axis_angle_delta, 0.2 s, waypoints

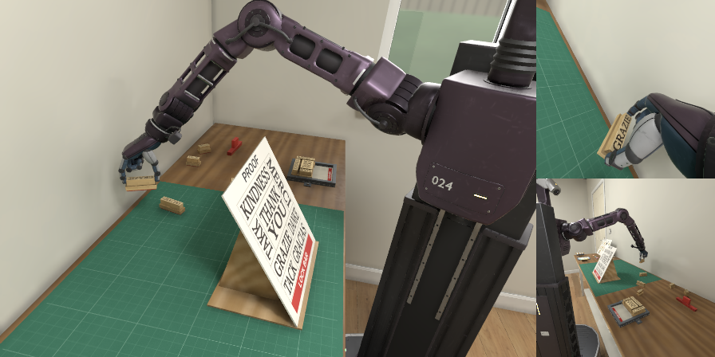R 373 -630 935, 0 1 -100, 82 -57 0, 41, tips 13 2 105, 12 75 105, 5 36 56, -8 35 50, -18 34 45. Base. Camera 742 70 1363, -68 -55 -48, -66 75 7

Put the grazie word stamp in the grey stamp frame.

position: 0.0 0.1 0.1; rotation: -0.90 -0.44 0.02 0.1; gripper: 2.6; thumb: 0.0 0.6 0.0; index: 0.0 -0.6 0.0; middle: 0.0 0.0 0.1; ring: 0.0 0.0 0.0; little: 0.1 0.0 0.0
base: -0.1 0.0 -6.7
